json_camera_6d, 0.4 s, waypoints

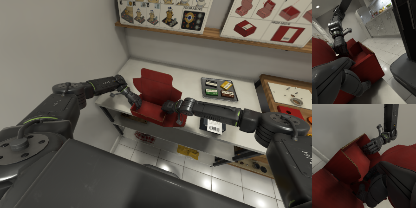R 67 48 698, 2 37 93, -89 -43 19, 0, tips 17 32 90, 16 43 93, 5 38 52, -9 36 47, -18 35 43. L -137 26 740, 11 76 64, -89 -22 41, 4, tips 16 -34 102, 17 -51 104, 3 -50 104, -10 -51 102, -23 -54 92. Base. Head 18 55. Camera 1420, 0 -57 -82
{"right": {"position": [0.067, 0.048, 0.698], "rotation": [-0.465, 0.825, -0.322, -0.885, -0.426, 0.187], "gripper": 0.000, "thumb": [0.017, 0.032, 0.090], "index": [0.016, 0.043, 0.093], "middle": [0.005, 0.038, 0.052], "ring": [-0.009, 0.036, 0.047], "little": [-0.018, 0.035, 0.043]}, "left": {"position": [-0.137, 0.026, 0.740], "rotation": [-0.451, 0.614, -0.648, -0.886, -0.217, 0.411], "gripper": 0.004, "thumb": [0.016, -0.034, 0.102], "index": [0.017, -0.051, 0.104], "middle": [0.003, -0.050, 0.104], "ring": [-0.010, -0.051, 0.102], "little": [-0.023, -0.054, 0.092]}, "base": [0.000, 0.000, 0.000], "head": [0.314, 0.960]}

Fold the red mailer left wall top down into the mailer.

{"right": {"position": [0.067, 0.045, 0.698], "rotation": [-0.466, 0.823, -0.326, -0.885, -0.425, 0.190], "gripper": 0.000, "thumb": [0.017, 0.029, 0.090], "index": [0.017, 0.044, 0.093], "middle": [0.005, 0.038, 0.052], "ring": [-0.009, 0.035, 0.047], "little": [-0.018, 0.035, 0.043]}, "left": {"position": [-0.138, 0.024, 0.733], "rotation": [-0.419, 0.587, -0.693, -0.907, -0.226, 0.356], "gripper": 0.008, "thumb": [0.016, -0.032, 0.102], "index": [0.017, -0.053, 0.104], "middle": [0.003, -0.053, 0.104], "ring": [-0.010, -0.053, 0.102], "little": [-0.023, -0.057, 0.092]}, "base": [0.000, 0.000, 0.000], "head": [0.313, 0.960]}
